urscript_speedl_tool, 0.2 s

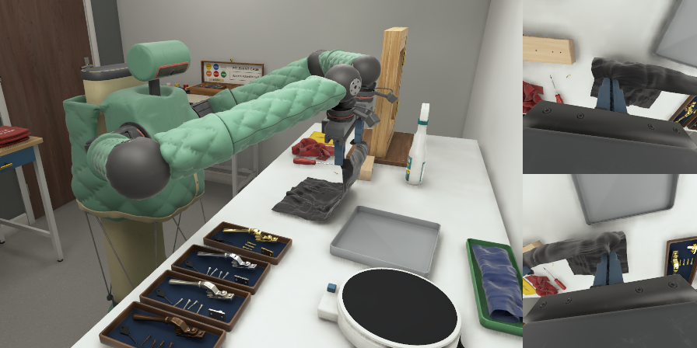R 207 361 960, 8 98 16, -45 18 -88, 2. L 304 367 1169, 0 100 0, -45 0 -89, 3. Base. Camera 558, 0 39 92, 100 0 0

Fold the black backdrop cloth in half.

speedl(in_tool([0.095, 0.013, 0.072, 0.00, 0.00, 0.00]), a=5) # right
rq_move(255) # right
speedl(in_tool([0.095, -0.002, 0.076, 0.00, 0.00, 0.00]), a=5) # left
rq_move(243) # left
set_base([0.000, 0.000, 0.00])
